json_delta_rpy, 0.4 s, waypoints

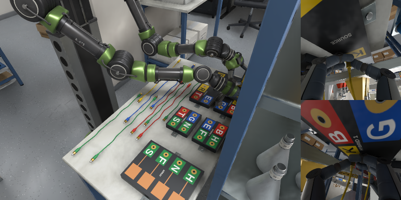R 762 189 38, 41 57 -71, -91 32 -27, 3, tips 0 -9 127, 12 4 127, -12 19 132. L 729 307 35, 57 -12 -81, 48 85 20, 2, tips 0 8 127, 12 -2 128, -12 -20 132. Base. Camera 878 -567 689, -48 55 -69, 79 61 -7

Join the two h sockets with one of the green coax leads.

{"right": {"position": {"x": -92.7, "y": -49.9, "z": 31.5}, "rotation": {"roll": -21.3, "pitch": 1.4, "yaw": -1.9}, "grip": 0.16, "thumb": {"thumb_x": 0.0, "thumb_y": -9.7, "thumb_z": 1.9}, "index": {"index_x": 0.0, "index_y": 13.1, "index_z": 2.1}, "middle": {"middle_x": 0.0, "middle_y": -0.3, "middle_z": -1.2}}, "left": {"position": {"x": -63.1, "y": 6.5, "z": 25.5}, "rotation": {"roll": 12.9, "pitch": 15.0, "yaw": -13.5}, "grip": 0.15, "thumb": {"thumb_x": 0.0, "thumb_y": 10.0, "thumb_z": 2.0}, "index": {"index_x": 0.0, "index_y": -15.0, "index_z": 2.0}, "middle": {"middle_x": 0.0, "middle_y": 1.6, "middle_z": -0.7}}, "base": {"forward": 0.2, "left": 0.1, "turn_left": 0.0}}
